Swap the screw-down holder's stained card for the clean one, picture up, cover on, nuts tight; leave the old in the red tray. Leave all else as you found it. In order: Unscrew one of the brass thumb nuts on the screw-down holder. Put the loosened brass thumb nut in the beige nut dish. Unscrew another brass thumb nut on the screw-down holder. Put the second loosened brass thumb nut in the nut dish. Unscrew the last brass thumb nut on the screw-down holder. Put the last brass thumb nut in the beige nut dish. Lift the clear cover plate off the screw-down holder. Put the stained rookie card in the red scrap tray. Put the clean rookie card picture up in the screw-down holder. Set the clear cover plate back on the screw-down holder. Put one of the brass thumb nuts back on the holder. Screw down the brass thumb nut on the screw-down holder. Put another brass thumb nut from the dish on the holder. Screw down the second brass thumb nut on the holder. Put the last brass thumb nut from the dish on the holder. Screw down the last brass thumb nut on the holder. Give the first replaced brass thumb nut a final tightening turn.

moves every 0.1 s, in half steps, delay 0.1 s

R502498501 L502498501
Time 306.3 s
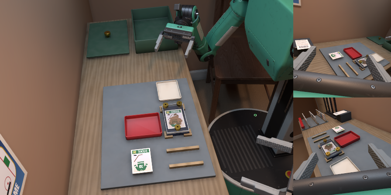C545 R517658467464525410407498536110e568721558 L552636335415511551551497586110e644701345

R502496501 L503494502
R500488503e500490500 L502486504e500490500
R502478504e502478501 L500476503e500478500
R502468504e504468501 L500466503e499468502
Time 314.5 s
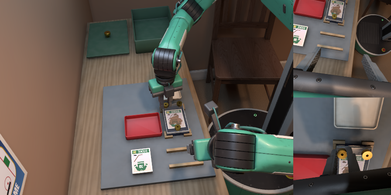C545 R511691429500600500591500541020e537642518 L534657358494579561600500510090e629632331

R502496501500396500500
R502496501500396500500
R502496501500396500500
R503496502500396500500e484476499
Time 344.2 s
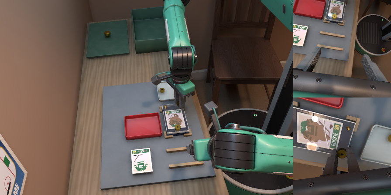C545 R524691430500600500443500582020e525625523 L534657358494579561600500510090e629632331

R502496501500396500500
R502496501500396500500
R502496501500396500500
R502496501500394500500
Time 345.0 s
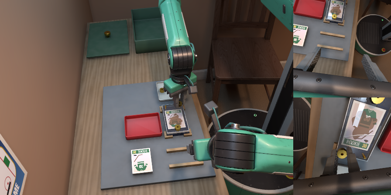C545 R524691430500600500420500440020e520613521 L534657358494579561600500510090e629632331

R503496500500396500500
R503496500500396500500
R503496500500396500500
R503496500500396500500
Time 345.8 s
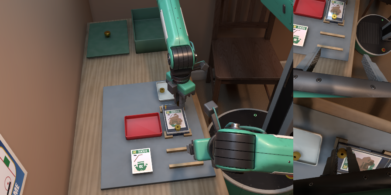C545 R524691430500600501553500415020e517604518 L534657358494579561600500510090e629632331

R501498498499440502500
R502496501500480500500
hold
R500498503500508500500
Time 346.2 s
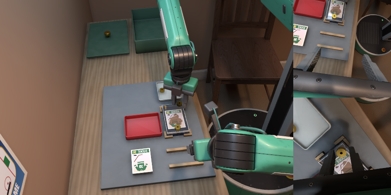C545 R524691430500600500591500458031e517602517 L534657358494579561600500510090e629632331

R500498503500546500500
R502498501500588500500
R502500501499606502500
R500500503499610502500
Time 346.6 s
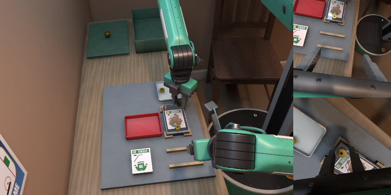C545 R524691430500600500578500437031e517603517 L534657358494579561600500510090e629632331

R502498504498610499500e506528509
R502498504498610499500
R502498504500610500500
R502498501499608502500
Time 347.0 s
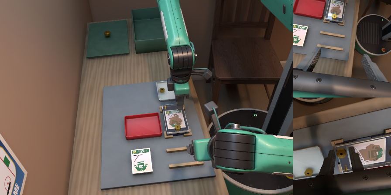C545 R524691430501600500495500400031e518608519 L534657358494579561600500510090e629632331

R502498501499610502500
R502500504500610500500
R502498501498608499500
R502498501499608502500
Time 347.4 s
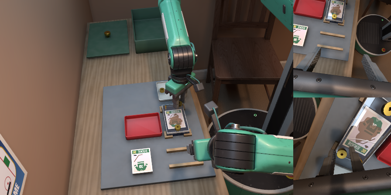C545 R524691430500600500423500437031e520613521 L534657358494579561600500510090e629632331

R500498503499608502500
R500498503500610500500
R502500504500610500500
R503500502499610502500e518536503
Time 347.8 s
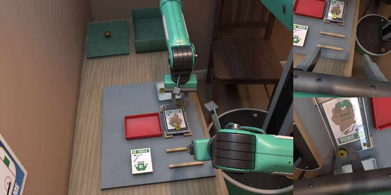C545 R524691430500600500401500514031e522618522 L534657358494579561600500510090e629632331

R502498501499612502500
R500498503500610500500
R502500504500610500500
R500500503499608502500
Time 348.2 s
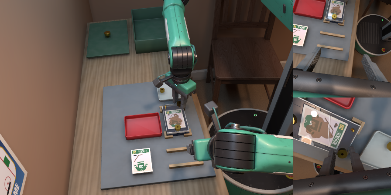C545 R524691430500600500445500583031e525626523 L534657358494579561600500510090e629632331

R502498501499610502500
R503498502500610500500
R503498502500610500500
R500500503499604502500
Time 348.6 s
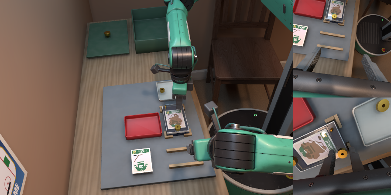C545 R524691430500600500524500597031e529633523 L534657358494579561600500510090e629632331

R500498503499562502500
R503498502500520500500
hold
R502498501500500500470
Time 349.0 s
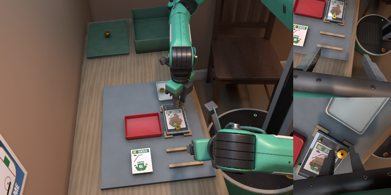C545 R524691430500600500568500574031e533638523 L534657358494579561600500510090e629632331

hold
hold
hold
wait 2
R502498501500452500500
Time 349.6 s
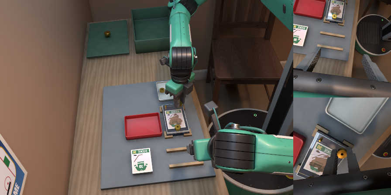C545 R524691430500600500568500574020e533638523 L534657358494579561600500510090e629632331

R502498501500406500500
R502498501500392500500
R502498501500392500500
R502496501500390500500
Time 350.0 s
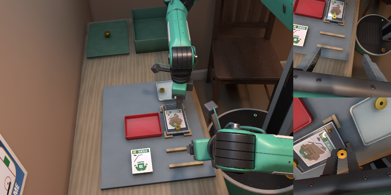C545 R524691430500600500519500598020e529632523 L534657358494579561600500510090e629632331

R502496501500390500500
R502496501500390500500
R502496501500390500500e487474494
R502496501500390500500
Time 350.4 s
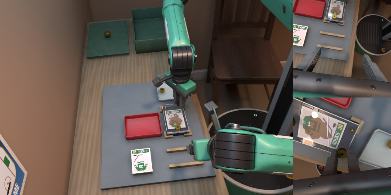C545 R524691430500600500432500573020e524624523 L534657358494579561600500510090e629632331

R502498501500390500500
R502496501500390500500
R502496501500390500500
R502496501500390500500
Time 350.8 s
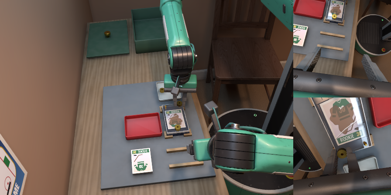C545 R524691430500600500400500498020e522618522 L534657358494579561600500510090e629632331

R502496501500390500500
R502496501500390500500
R503496500500390500500
R503496500499390502500
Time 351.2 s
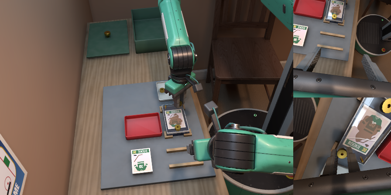C545 R524691430500600501435501424020e519612520 L534657358494579561600500510090e629632331

R501498498499392502500
R501496498500390500500
R501496498500390500500
R503496500500390500500
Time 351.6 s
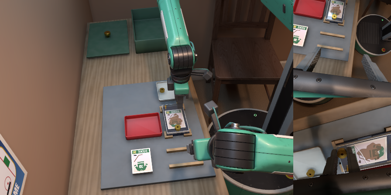C545 R524691430500600500502500400020e518607519 L534657359494579561600500510090e629632331

R503496500500390500500
R501498498500392500500
R501498498499398502510
R501498498499438502500
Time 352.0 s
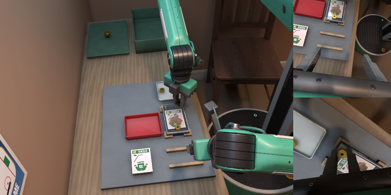C545 R524691430500600501581500441022e517603517 L534657358494579561600500510090e629632331

R502498501500478500500
hold
R502498504500508500500
R502498504500546500500
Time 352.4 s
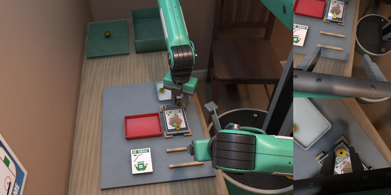C545 R524691430500600500591500458030e517601517 L534657358494579561600500510090e629632331

R500498503500588500500
R500498503499606502500
R500498503499610502500e505526506
R503498502498610499500
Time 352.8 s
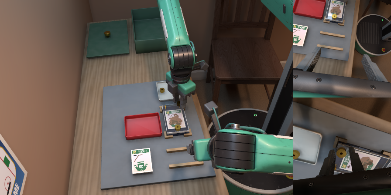C545 R524690430500600500546500411030e517604518 L534657358494579561600500510090e629632331

R502500504498610499500
R500498503500610500500
R502498501500610500500
R502498501499610502500
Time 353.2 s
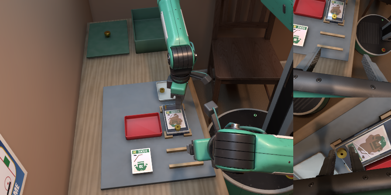C545 R524690430500600500465500406030e518609520 L534657358494579561600500510090e629632331

R502500504499610502500
R502498501497610500500
R500498503500610500500
R502498504500610500500
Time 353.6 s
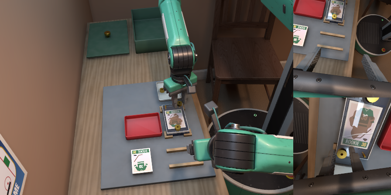C545 R524690430500600500407500463030e520614521 L534657358494579561600500510090e629632331

R502498501500610500500
R502500501499608502500
R500498503499610502500
R502498504500610500500
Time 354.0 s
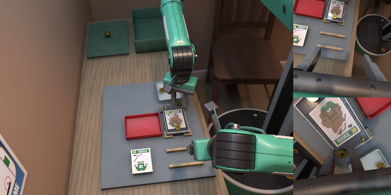C545 R524691430500600500411500545030e522619522 L534657358494579561600500510090e629632331

R502498504500608500500e519538501
R502500501499608502500
R502500501499608502500
R502498501500610500500
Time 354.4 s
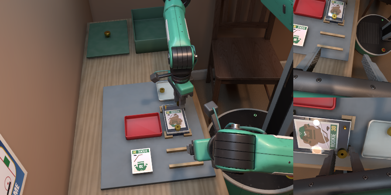C545 R524691430500600500473500596030e526627523 L534657358494579561600500510090e629632331

R502498504500610500500
R502498504499608502500
R502500501499600502500
R502500501500564500500
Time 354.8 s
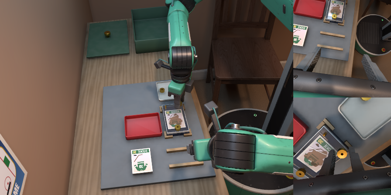C545 R524690430500600500544500590030e530635523 L534657358494579561600500510090e629632331

hold
hold
R503498502500500500470
hold
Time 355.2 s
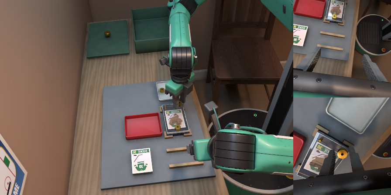C545 R524691430500600500568500574030e532637523 L534657358494579561600500510090e629632331

hold
R500498503
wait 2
R500498503500452500500
R502496501500406500500
